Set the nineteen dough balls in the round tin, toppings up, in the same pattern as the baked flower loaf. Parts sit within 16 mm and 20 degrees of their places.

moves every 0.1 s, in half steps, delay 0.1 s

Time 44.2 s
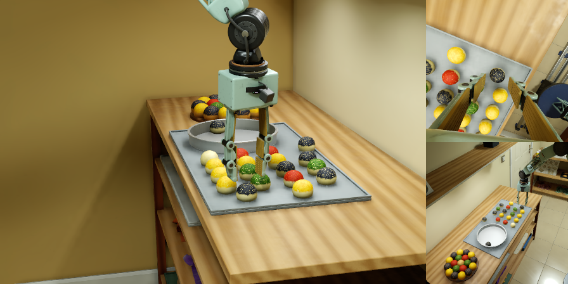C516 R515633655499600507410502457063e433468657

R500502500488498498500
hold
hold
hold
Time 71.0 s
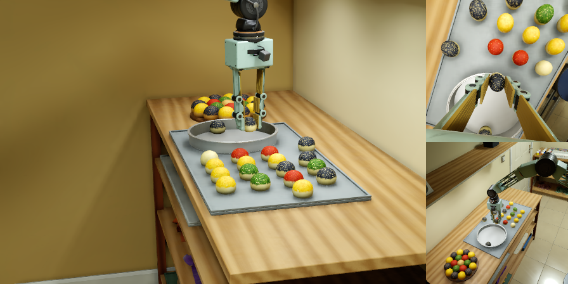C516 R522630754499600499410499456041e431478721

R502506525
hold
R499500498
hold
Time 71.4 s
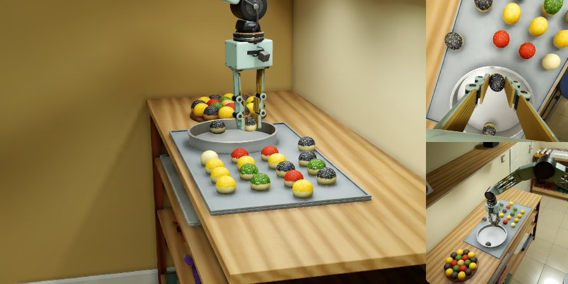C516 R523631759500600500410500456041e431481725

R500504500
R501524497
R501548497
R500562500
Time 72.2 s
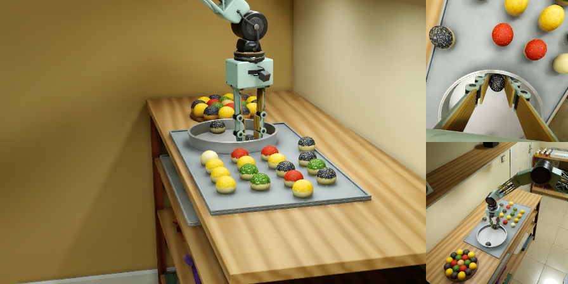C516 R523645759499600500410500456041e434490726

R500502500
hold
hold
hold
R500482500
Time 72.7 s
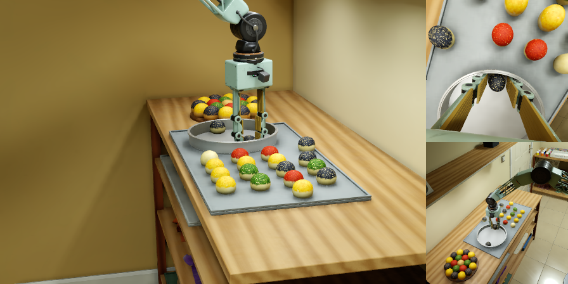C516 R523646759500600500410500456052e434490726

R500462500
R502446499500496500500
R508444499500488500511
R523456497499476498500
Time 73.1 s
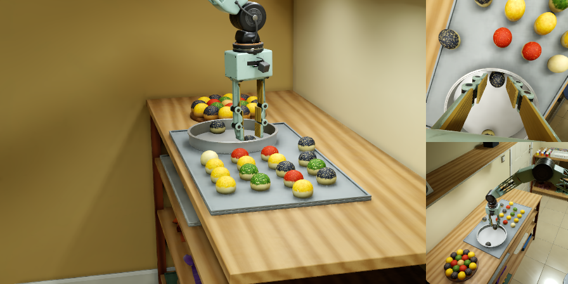C516 R523637759501600500411501454052e433485726

R537472496499468496500
R543486495499464496500
R543490495499464496500
R545492495498464494500
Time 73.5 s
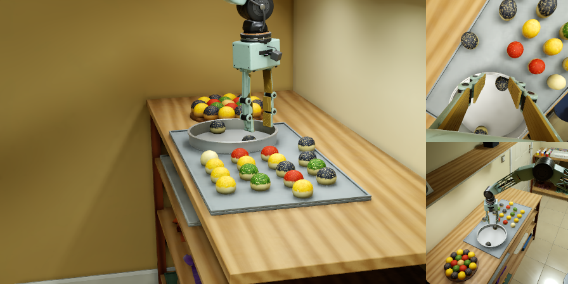C516 R531631758503600500425502434063e433485724

R545496495497464493500
R546496497499464492500
R546496497500464494500
R545498495500464494500
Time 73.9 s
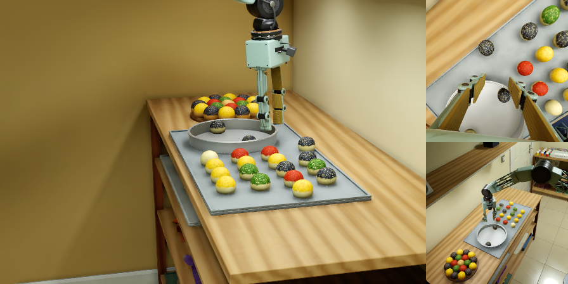C516 R541630757507600500446503416063e436490723

R545498495500464494500
R545498495499464492500
R547504494499466492500
R545504495500466494500
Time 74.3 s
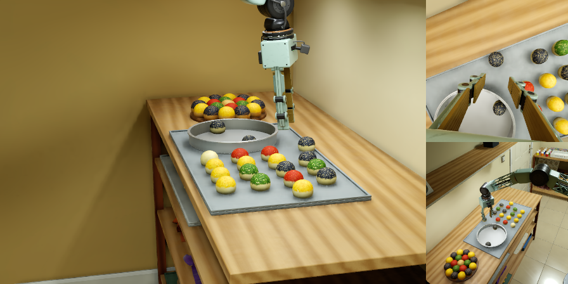C516 R551630756510600501472504404063e439498722

R545504495500464494500
R543508495499464492500
R539510495500468494500
R533510497500476494500
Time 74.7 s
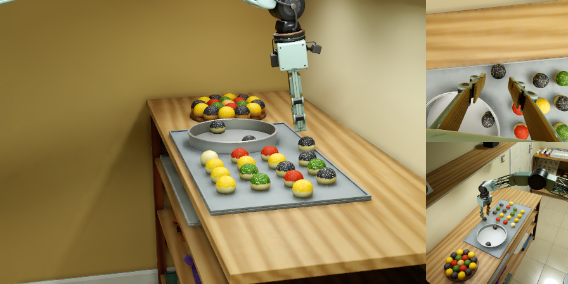C516 R560631755512599503499503400063e442507720

R523512497500484496500
R511506500500492496500
hold
hold
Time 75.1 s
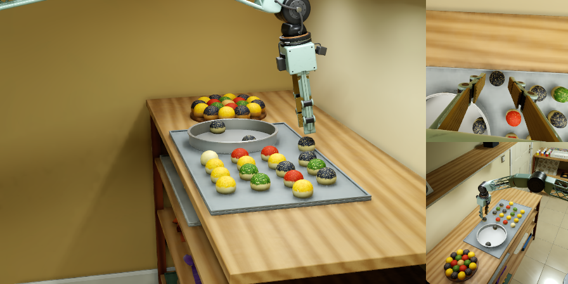C516 R564632754514599504510503401063e444514719

hold
R500524500
R500550500
R501560502
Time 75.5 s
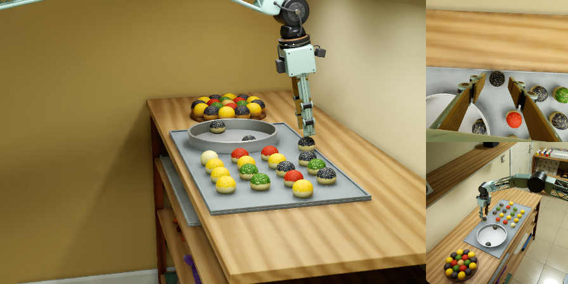C516 R564636754515599504510503401063e444514719

R501546502
R498526501
R500518500500498500481
R500508500
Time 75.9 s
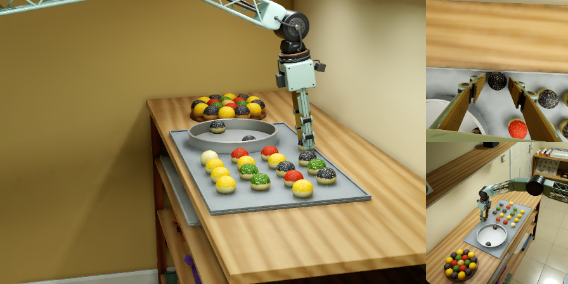C516 R564645754514599504510503401063e445521719

R500504500
hold
hold
hold
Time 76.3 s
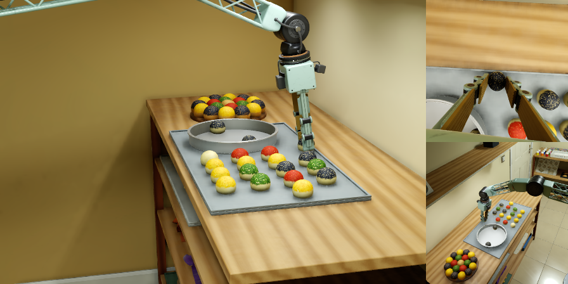C516 R564645754514599504511503401046e446522719

hold
R500484500
R500462500
R494438502
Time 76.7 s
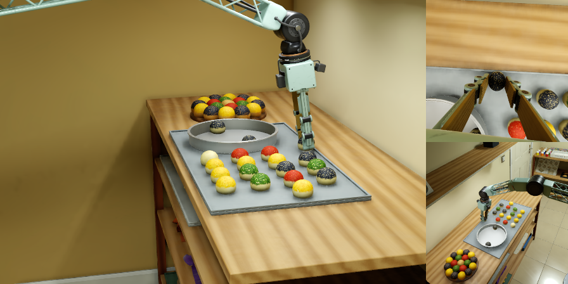C516 R564643754514599504511503401045e445521719

R483432507500502500500
R455446516500504500500
R425466528500506500500
R408480535499506503500
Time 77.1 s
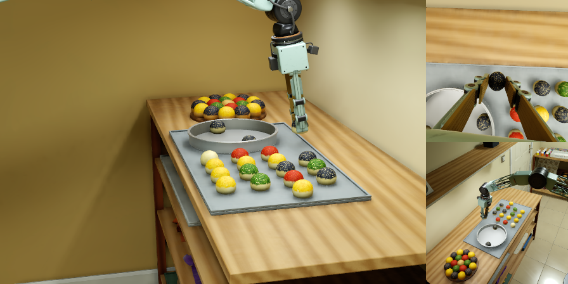C516 R560632756515599505509503400045e442505720

R403486537499506503500
R403488537499506503500
R401490538498504505500
R401492538498506505500
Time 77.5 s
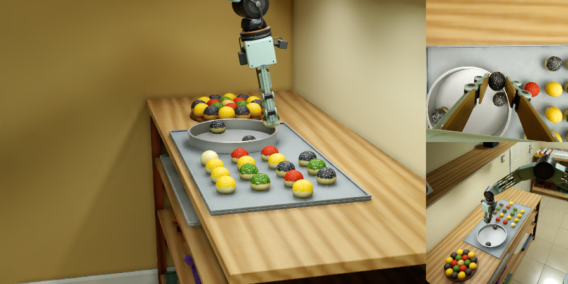C516 R536628765517598504504504400045e431482726

R401496538500506504500
R401496538500506504500
R402498540499506507500
R404500539499506507500
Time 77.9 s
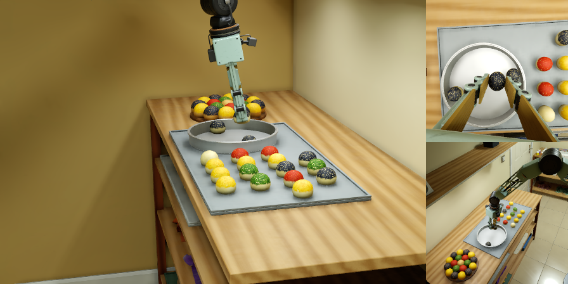C516 R514627773517598503499504400045e421467732

R403502537500506504500
R407504536500506504500
R411508536498504505500
R428510529498504505500
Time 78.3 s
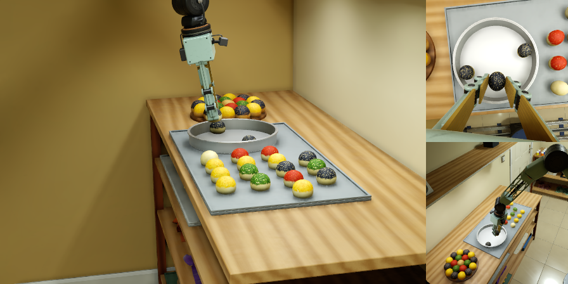C516 R493628781517599503495504400045e411458739

R448512521
R474508510
R493502503
R500500500
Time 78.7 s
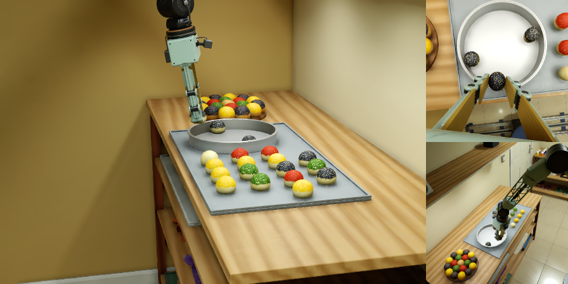C516 R483630785516599501493502400045e406455744

hold
hold
hold
R500524500
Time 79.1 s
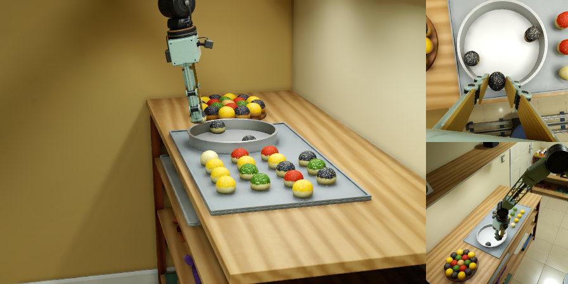C516 R483630785515599502493503400045e406455744

R500550500
R500564500
R500558500502502499500
R500538500
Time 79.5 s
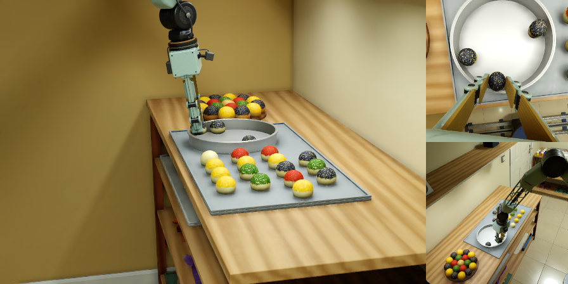C516 R483640785514599501493502400045e410462746

R500522500501500497508
R500504500
R500500500
hold
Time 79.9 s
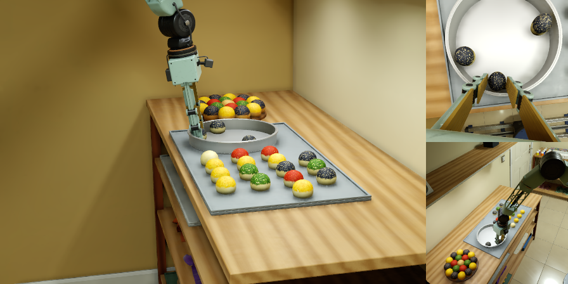C516 R483644785516599502493503400053e412465747

hold
hold
hold
R500482500
R501464497
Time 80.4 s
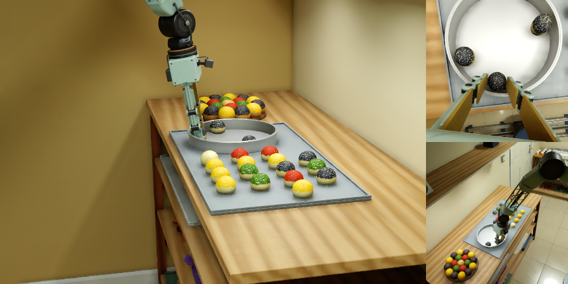C516 R483645785516599502493503400053e412465747

R510450487
R521450472499502503510
R542464449500506504500
R558480429501508504500
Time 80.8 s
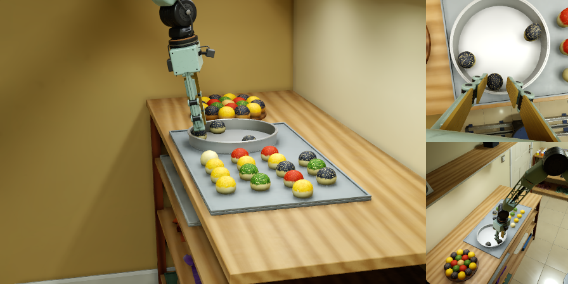C516 R486635782515599502492503400053e410459743

R567492419501508502500
R566494417501508502500
R565492422501508502500
R565496420498508501500
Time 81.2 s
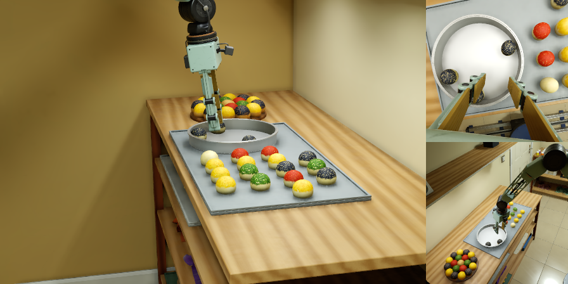C516 R499632766513599502486504401063e417460731

R565496420498508501500
R567496419500508500500
R567498419500508500500
R565498420500508500500
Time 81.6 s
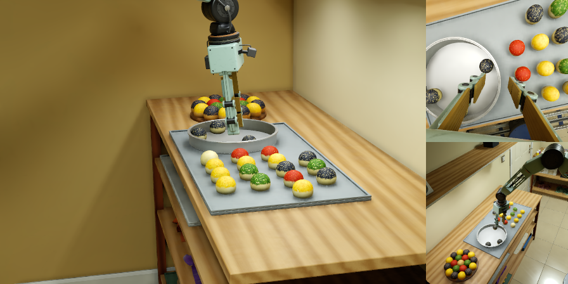C516 R512631750511599501481504402063e424464719

R565498420498508501500
R566502417497508499500
R567500419499508498500
R565500420500508500500
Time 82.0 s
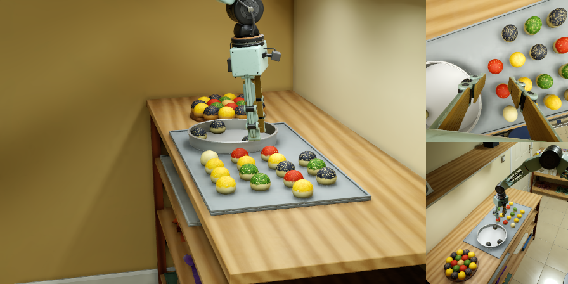C516 R526630732509600501475503403063e432471708

R565502420500508500500
R565504420499508498500
R567502419499508498500
R565504420500508500500
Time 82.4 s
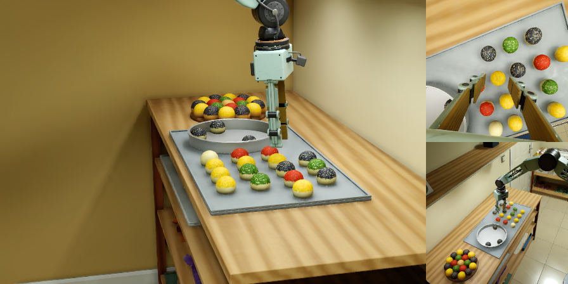C516 R542630712507600501468503405063e439481696

R565506422499506498500
R565506422499506498500
R564510423499508498500
R560514428499508498500
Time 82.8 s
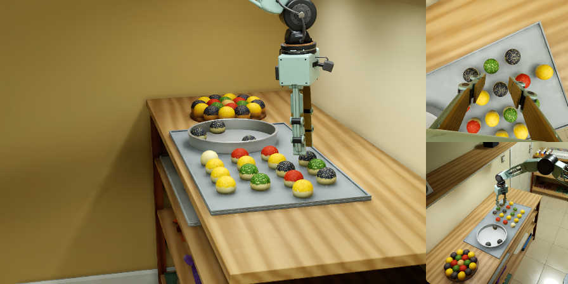C516 R557631695505600501464503407063e446496686

R547512445499506498500
R532510461
R518508480497502497500
hold
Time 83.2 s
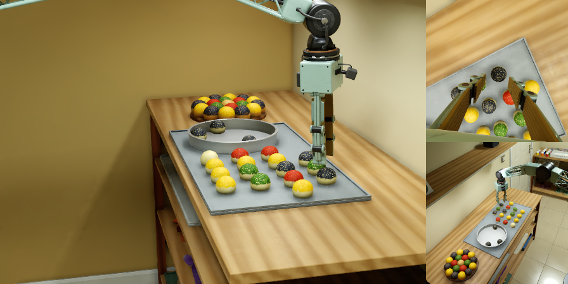C516 R566633683504600501460503409063e451513678

hold
R499500503499500498500
R501506502
R503526503
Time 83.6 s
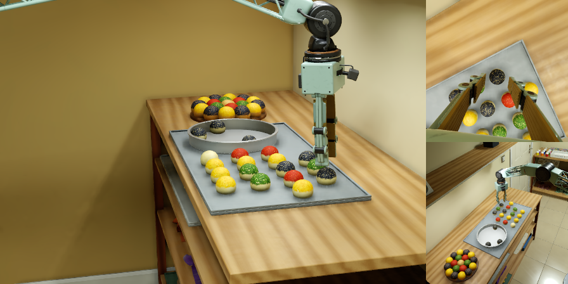C516 R567633681505600500459502409063e451513678

R503548503
R503556501
R502544499
R500530500
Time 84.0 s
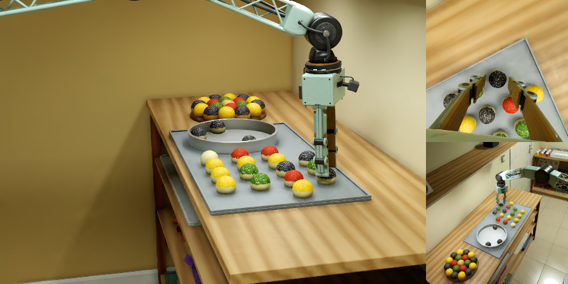C516 R568642682505600500459502409063e452520678

R500516500499500498481
R500506500
R500502500
R500502500
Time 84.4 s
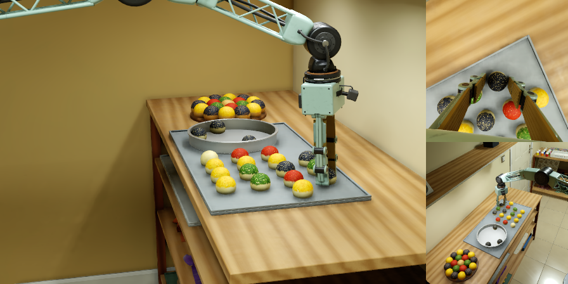C516 R568646682505600500459502409060e452522678

hold
hold
hold
hold
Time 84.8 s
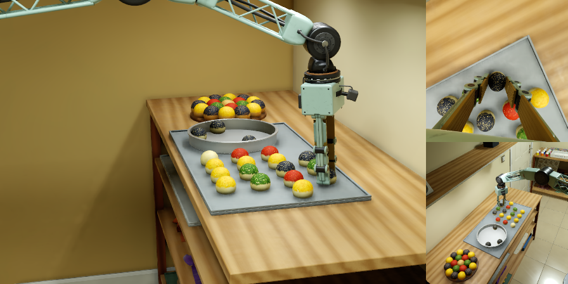C516 R568646682506600500459502409045e452522678

R500482500
R501462502
R497438510500498500500
R493434525
